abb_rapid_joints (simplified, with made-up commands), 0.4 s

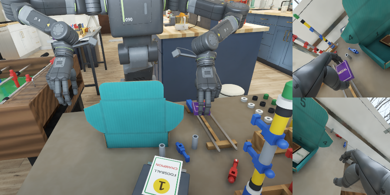R joints 96 61 -114 114 44 -59 80, 487 -287 167, 2 0 -100, 99 -17 2, 60, tips 15 9 125, 24 84 125, 7 84 125, -10 40 67, -22 39 59. L joints 72 42 -90 92 46 -52 52, 560 168 110, 2 0 -100, -97 22 -2, 66, tips 15 -7 124, 23 -88 125, 6 -88 125, -10 -42 56, -22 -41 51. Torso joints 329. Base. Camera 1067 -78 450, -87 9 -48, 13 99 -5
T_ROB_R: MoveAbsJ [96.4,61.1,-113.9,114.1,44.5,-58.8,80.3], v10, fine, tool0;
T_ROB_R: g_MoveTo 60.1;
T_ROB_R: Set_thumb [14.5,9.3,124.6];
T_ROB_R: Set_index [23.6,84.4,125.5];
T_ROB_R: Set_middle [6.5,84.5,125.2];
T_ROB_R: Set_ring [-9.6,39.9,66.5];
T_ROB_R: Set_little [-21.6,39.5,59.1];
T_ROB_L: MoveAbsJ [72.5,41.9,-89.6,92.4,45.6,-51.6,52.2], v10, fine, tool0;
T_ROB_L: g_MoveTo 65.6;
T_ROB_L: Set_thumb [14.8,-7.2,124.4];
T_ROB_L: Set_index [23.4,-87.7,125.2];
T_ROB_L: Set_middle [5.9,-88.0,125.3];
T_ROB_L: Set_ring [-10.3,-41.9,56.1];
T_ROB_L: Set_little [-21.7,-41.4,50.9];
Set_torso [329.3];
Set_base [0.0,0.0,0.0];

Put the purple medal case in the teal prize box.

T_ROB_R: MoveAbsJ [96.5,61.2,-113.9,114.1,44.5,-58.8,80.3], v10, fine, tool0;
T_ROB_R: g_MoveTo 60.4;
T_ROB_R: Set_thumb [14.6,9.1,124.6];
T_ROB_R: Set_index [23.6,84.6,125.5];
T_ROB_R: Set_middle [6.5,84.7,125.2];
T_ROB_R: Set_ring [-9.9,39.8,66.7];
T_ROB_R: Set_little [-21.4,39.5,59.2];
T_ROB_L: MoveAbsJ [72.2,28.0,-89.9,90.3,38.9,-60.8,64.2], v300, fine, tool0;
T_ROB_L: g_MoveTo 51.1;
T_ROB_L: Set_thumb [15.9,-20.1,123.4];
T_ROB_L: Set_index [22.8,-80.9,125.2];
T_ROB_L: Set_middle [5.8,-82.4,124.3];
T_ROB_L: Set_ring [-10.0,-41.7,56.6];
T_ROB_L: Set_little [-21.3,-41.4,50.7];
